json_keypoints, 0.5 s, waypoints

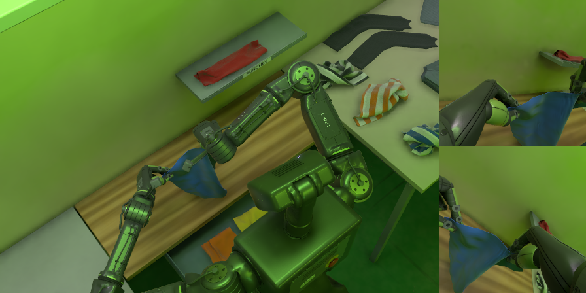R 444 -32 1090, 14 -21 -97, 98 -12 17, 0, tips 14 41 126, 25 47 125, 7 52 126, -10 43 56, -22 42 51. L 476 105 1029, 4 -79 -61, -100 1 -8, 0, tips 15 -37 125, 24 -48 125, 5 -48 126, -10 -43 56, -22 -41 51. Base. Camera -325 439 2433, 46 -31 -83, -62 -79 -5
{"right": {"points": [427.3, -6.4, 1206.5, 434.4, -30.8, 1088.8, 454.0, -33.2, 1092.1], "thumb": [13.6, 41.1, 125.6], "index": [25.1, 47.5, 124.8], "middle": [7.0, 51.6, 126.1], "ring": [-10.1, 43.3, 55.9], "little": [-21.8, 41.5, 51.1]}, "left": {"points": [471.3, 199.6, 1102.2, 466.1, 104.9, 1028.0, 486.1, 104.7, 1029.5], "thumb": [14.6, -37.3, 125.1], "index": [24.4, -48.0, 125.0], "middle": [5.0, -48.2, 126.1], "ring": [-10.1, -42.7, 55.8], "little": [-21.8, -41.5, 51.0]}, "base": [0.0, 0.0, 0.000]}

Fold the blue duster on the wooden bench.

{"right": {"points": [418.7, 10.1, 1193.5, 426.9, -18.8, 1076.9, 446.6, -19.0, 1080.0], "thumb": [16.3, 59.4, 119.1], "index": [21.7, 40.2, 122.4], "middle": [5.7, 42.8, 121.7], "ring": [-10.2, 43.6, 55.6], "little": [-21.1, 40.6, 51.9]}, "left": {"points": [459.4, 218.3, 1123.6, 449.0, 134.9, 1037.4, 468.9, 133.4, 1038.9], "thumb": [16.9, -55.6, 118.5], "index": [21.4, -40.1, 122.0], "middle": [5.8, -40.2, 121.8], "ring": [-10.3, -43.0, 55.4], "little": [-21.1, -40.6, 51.8]}}
